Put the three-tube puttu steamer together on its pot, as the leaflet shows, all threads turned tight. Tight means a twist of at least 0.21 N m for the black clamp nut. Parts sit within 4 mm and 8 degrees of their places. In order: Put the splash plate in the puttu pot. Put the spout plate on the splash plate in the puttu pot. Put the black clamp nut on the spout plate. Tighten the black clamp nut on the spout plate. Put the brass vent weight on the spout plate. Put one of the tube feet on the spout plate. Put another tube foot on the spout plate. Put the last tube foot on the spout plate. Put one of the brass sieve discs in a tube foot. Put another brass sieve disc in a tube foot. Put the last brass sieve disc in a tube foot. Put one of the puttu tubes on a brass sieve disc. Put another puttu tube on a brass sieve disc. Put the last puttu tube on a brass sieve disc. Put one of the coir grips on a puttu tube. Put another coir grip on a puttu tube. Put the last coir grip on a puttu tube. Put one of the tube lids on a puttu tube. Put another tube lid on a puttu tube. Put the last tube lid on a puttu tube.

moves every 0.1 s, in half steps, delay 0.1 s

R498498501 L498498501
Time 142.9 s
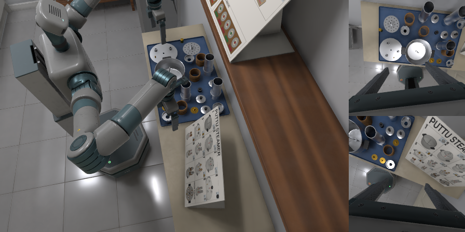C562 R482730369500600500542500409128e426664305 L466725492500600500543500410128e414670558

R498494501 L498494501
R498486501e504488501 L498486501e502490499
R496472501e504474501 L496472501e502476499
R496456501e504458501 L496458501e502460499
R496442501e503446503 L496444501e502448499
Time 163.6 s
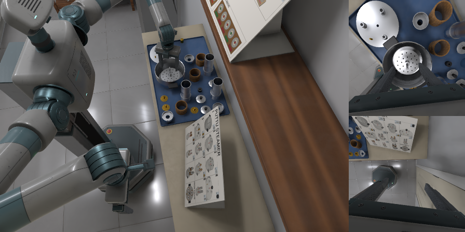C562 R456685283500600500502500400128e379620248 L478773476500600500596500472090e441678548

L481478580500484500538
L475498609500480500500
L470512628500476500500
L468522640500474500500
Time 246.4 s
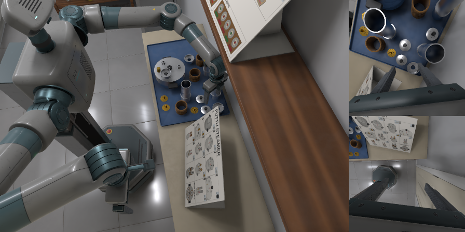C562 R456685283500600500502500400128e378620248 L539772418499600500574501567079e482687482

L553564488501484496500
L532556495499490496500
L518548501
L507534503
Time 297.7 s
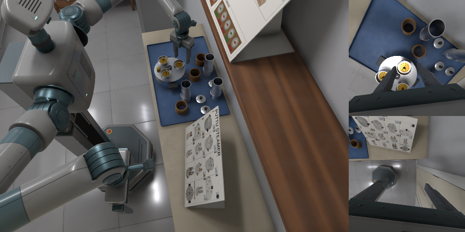C562 R456685283500600500502500400128e378621248 L499759479500600499581500441073e446675544

L614474518
L616474518
L614474518e553490446
L608474519e549488446
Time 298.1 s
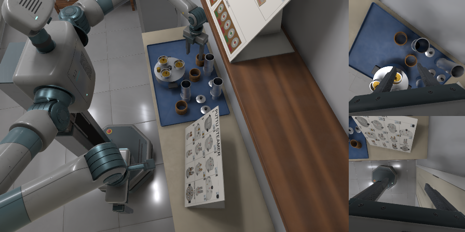C562 R456685283500600500502500400128e378621248 L519755482499600499581501441073e455674536

L600476518
L587488516
L572502512
L550516509
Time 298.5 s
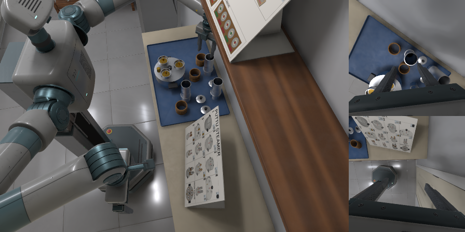C562 R456685283500600500502500400128e378620248 L534753484499600499581500441073e462673528

L529526506
L513526504
L503522504
L500512502
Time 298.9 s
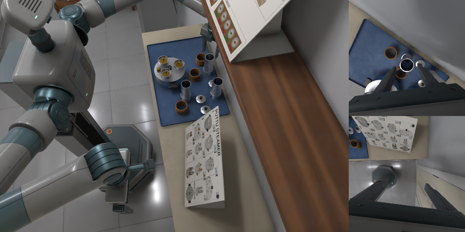C562 R456685283500600500502500400128e378620248 L538757485499600500580500441073e464676525

hold
hold
hold
L498528500
L496556499
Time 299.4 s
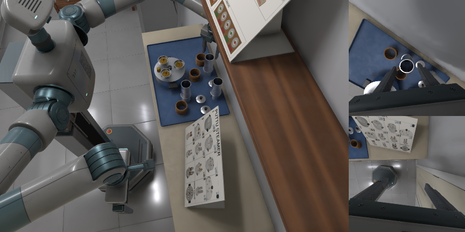C562 R456685283500600500502500400128e378620248 L538758485500600500581500441073e464676525

L496576499
L498574500
L498556500
L498538502
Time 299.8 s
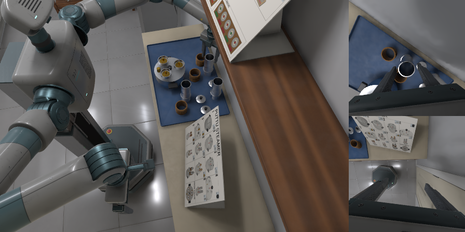C562 R456685283500600500502500400128e378620248 L538769484499600500581500441073e465682523

hold
L496508503
hold
hold
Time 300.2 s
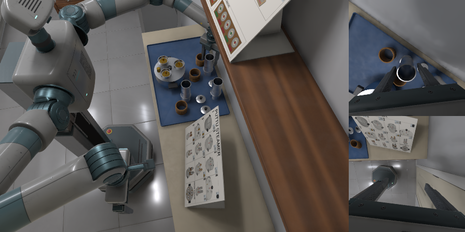C562 R456685283500600500502500400128e378620248 L538772485500600500581500441073e465684523

hold
L498498500500500500470
hold
L498498500
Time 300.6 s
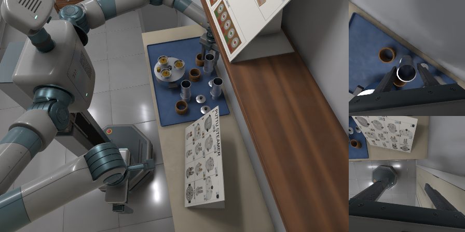C562 R456685283500600500502500400128e378620248 L538773485500600500581500441056e465684523

hold
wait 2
L496476501500500498500
L490452501
L476418501
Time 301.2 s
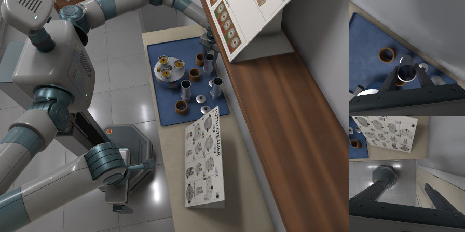C562 R456685283500600500502500400128e378620248 L538770484500600500581500441056e464683524

L458398502
L432390504e465438550
L410390505
L394396505
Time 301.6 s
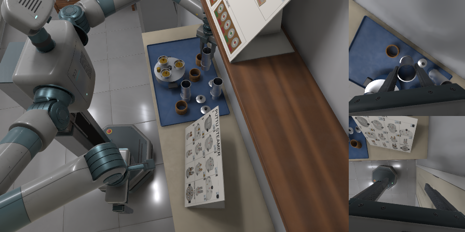C562 R456685283500600500502500400128e378620248 L530755485501600500580499441056e459674532

L385402504
L379408503
L375412504
L367426503
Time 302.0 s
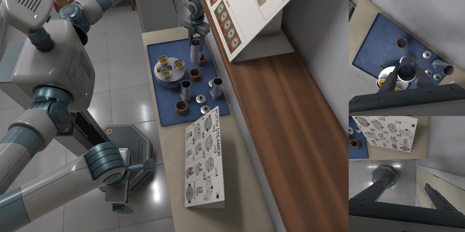C562 R456685283500600500502500400128e379620248 L512740485501600500581499441056e448667542

L361438504e425472555
L355454505
L355464505500498502500
L361472504
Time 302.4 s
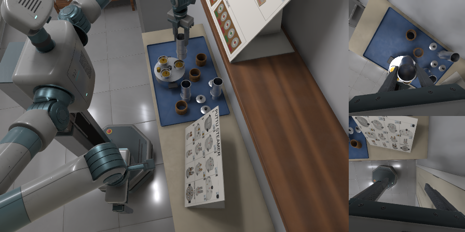C562 R456685283500600500502500400128e379620248 L494732485502600500581499441056e439664549

L373478504
L393490503
L413504502
L441516500
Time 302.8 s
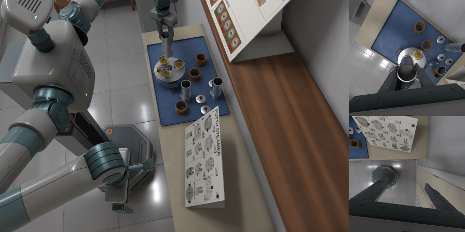C562 R456685283500600500502500400128e379620248 L473730486501600500581499441056e426664556

L464526501
L482526501
L490522501
hold
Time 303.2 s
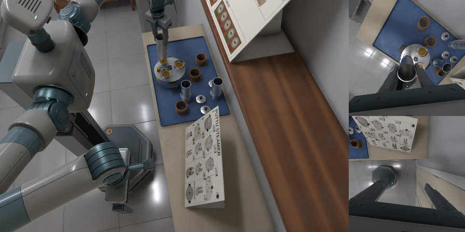C562 R456685283500600500502500400128e379620248 L469733486501600500581500441056e424666558

hold
L498500500
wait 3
L498502498e502494500
L498504498
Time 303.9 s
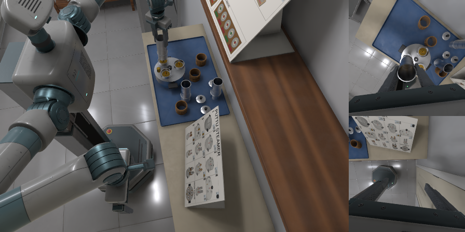C562 R456685283500600500502500400128e379620248 L469735486501600500581500441056e423666558

L498508498
L498510500
L498512500
L498512500
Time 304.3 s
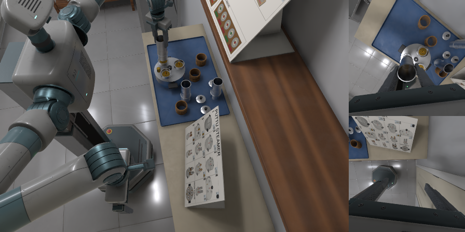C562 R456685283500600500502500400128e379620248 L469736486501600500581500441056e424666558

L498512500
L498512500
L496512501
L496514501
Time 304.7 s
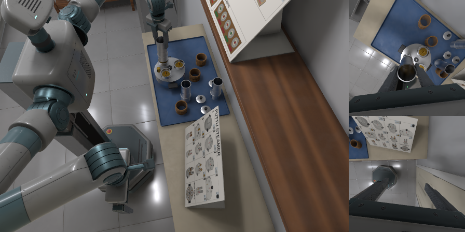C562 R456685283500600500502500400128e379620248 L469738486501600500581500441056e424667558

L496514501
L498512500
L498512500
L498512500
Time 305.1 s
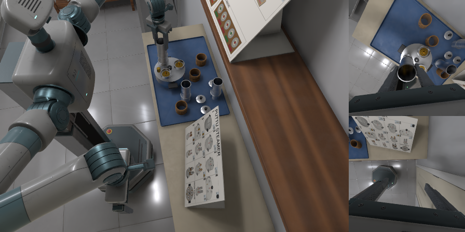C562 R456685283500600500502500400128e379620248 L469741486501600500581500441056e424668558

L498512500
L498512500
hold
hold
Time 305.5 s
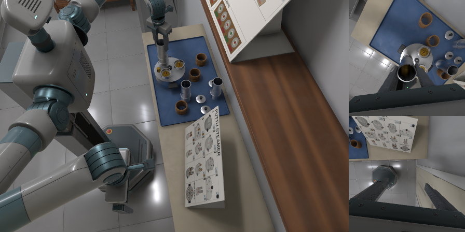C562 R456685283500600500502500400128e379620248 L469743486500600500581500441056e424669558

hold
hold
L498500500500500500517
hold
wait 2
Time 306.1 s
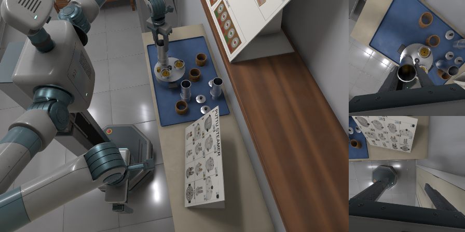C562 R456685283500600500502500400128e379620248 L469744486500600500581500441056e424669558

hold
hold
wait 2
L496474501
L498448500
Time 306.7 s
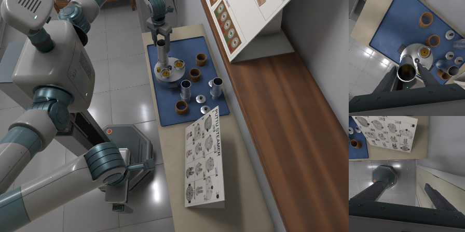C562 R456685283500600500502500400128e379620248 L469743486500600500581500441073e424669558

L500424498
L501416492500502502500e511464492
L513430476e532464481
L526452458500504502500e554466468
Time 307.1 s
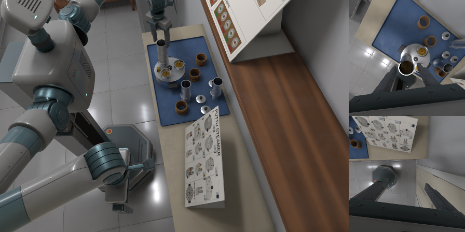C562 R456685283500600500502500400128e379620248 L469733485500600500581500441073e424666557

L545482431500504502500
L560502409500506500500
L567524393500506500500
L571538389500508500500
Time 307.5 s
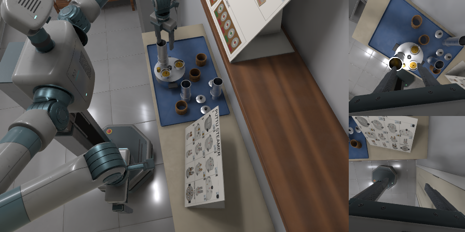C562 R456685283500600500502500400128e379620248 L478730473499600500579501439073e440662548

L571552389500508498500
L569560391500508498500e605520402
L567564393498506498500
L566564398498506498500
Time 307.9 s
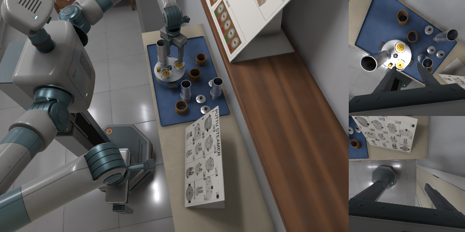C562 R456685283500600500502500400128e379620248 L490739455499600501577501436073e457664533

L561562404498506498500
L556558413500506498500
L545556431500506498500
L535554448
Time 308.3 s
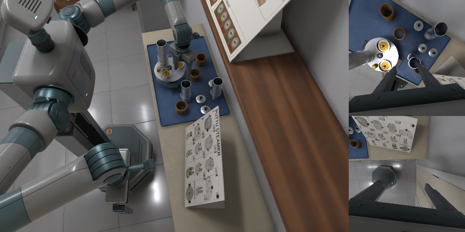C562 R456685283500600500502500400128e378620248 L499748441499600501575501433073e468670519

L520550469
L510544484
L503534493
L500522500
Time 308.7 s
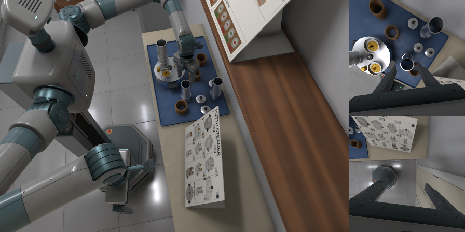C562 R456685283500600500502500400128e378620248 L502756437499600501574501433073e471674514

L500512500
hold
hold
hold
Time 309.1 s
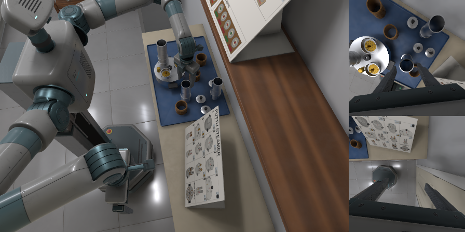C562 R456685283500600500502500400128e378620248 L502758436499600501574501433073e471675514

hold
hold
L497498505
hold
L497498505
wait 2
L497528505e500512500
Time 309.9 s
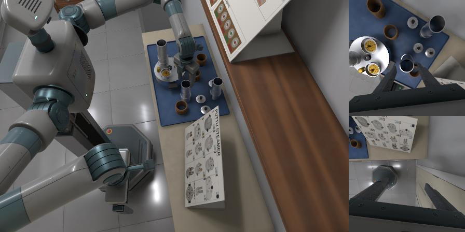C562 R456685283500600500502500400128e378620248 L502758437500600500574501433073e471675514

L497556505498500498500e500530498
L497576505e500538498
L499574504e499542496
L498558502
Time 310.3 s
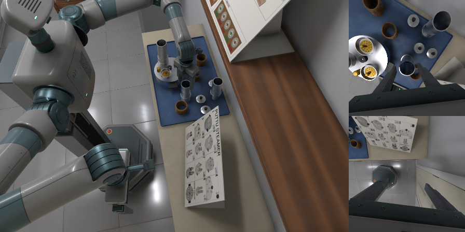C562 R456685283500600500502500400128e378620248 L502767437500600500574500433073e471680514

L498538502
L496522501
hold
hold
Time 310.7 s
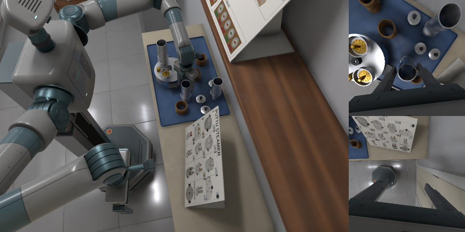C562 R456685283500600500502500400128e378620248 L502772437500600500574500433073e471683514

hold
hold
L498498502500500500470
hold
hold
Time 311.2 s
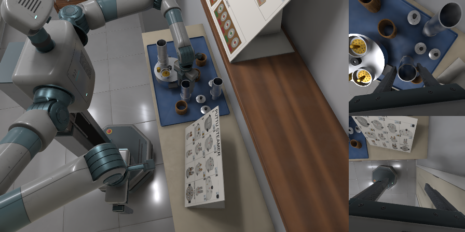C562 R456685283500600500502500400128e378620248 L502772437500600500574500433055e471683514

hold
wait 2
L497478505
L495456505
L488424512500502500500
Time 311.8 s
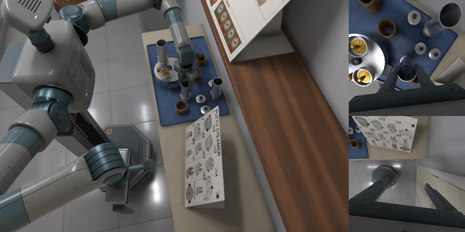C562 R456685283500600500502500400128e378620248 L502770437500600500574500433055e471682514

L480402517
L468388529500504500500
L457382537500504500500
L442386549500506500500
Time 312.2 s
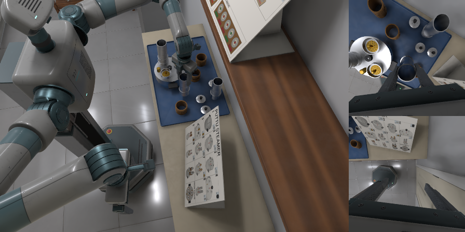C562 R456685283500600500502500400128e378620248 L498755441501600500573499431055e468673519

L433392556500506500500e454434559
L426400563500508500500
L423408568500508502500
L421422568500508502500
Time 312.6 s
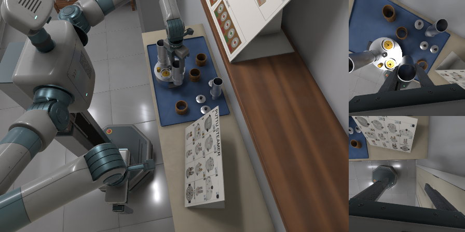C562 R456685283500600500502500400128e378620248 L489740448501600500571499429055e462666527

L423436566500508502500
L430458559502508502500
L441478551
L457500537500504502500
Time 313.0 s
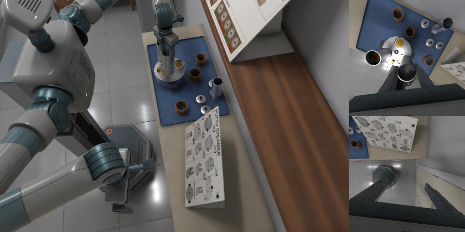C562 R456685283500600500502500400128e379620248 L477731458501600500567499426055e450660539

L473518522
L486524512500502500500
L493520505
L496512503
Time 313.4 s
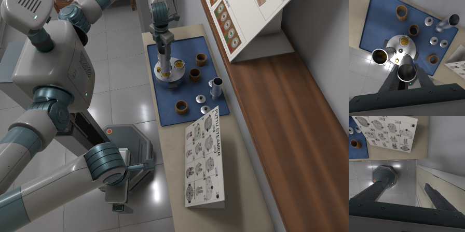C562 R456685283500600500502500400128e379620248 L474733461500600500566500425055e447662542

hold
hold
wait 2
L498500500
L498502498
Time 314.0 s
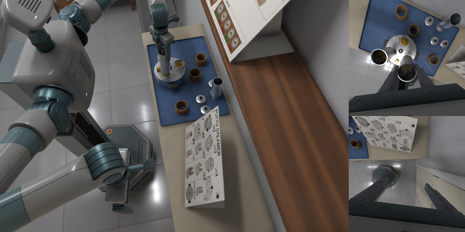C562 R456685283500600500502500400128e379620248 L474735461500600500566500425055e447663542

L498506498
L498510500
L496512501
L496512501
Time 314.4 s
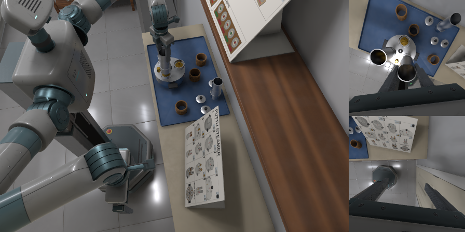C562 R456685283500600500502500400128e379620248 L474736461500600500566500425055e448663542

L496512501
L498512502
L498512502e502500498
L498512502
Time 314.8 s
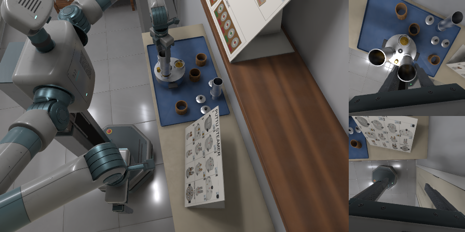C562 R456685283500600500502500400128e379620248 L474738461500600500566500425055e448665542

L498512500
L498512500
L498512500
L496512503
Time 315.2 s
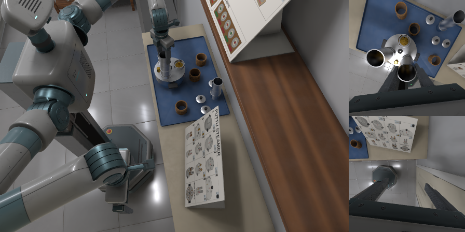C562 R456685283500600500502500400128e379620248 L474740461500600500566500425055e448665542

L498512502
L496512501
L498510500
hold
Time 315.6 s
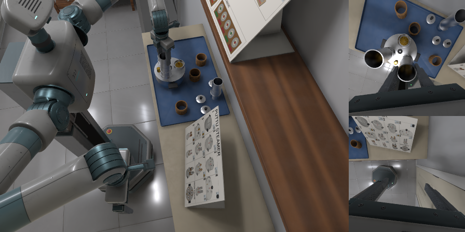C562 R456685283500600500502500400128e379620248 L474742461500600500566500425055e448666542

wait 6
L498498500
hold
hold
L498498500498500500518
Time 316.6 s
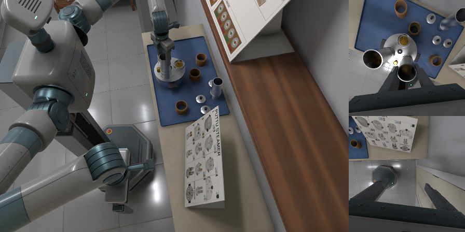C562 R456685283500600500502500400128e379620248 L474743461500600500566500425055e449667541

hold
hold
L496500501500500500500
hold
hold
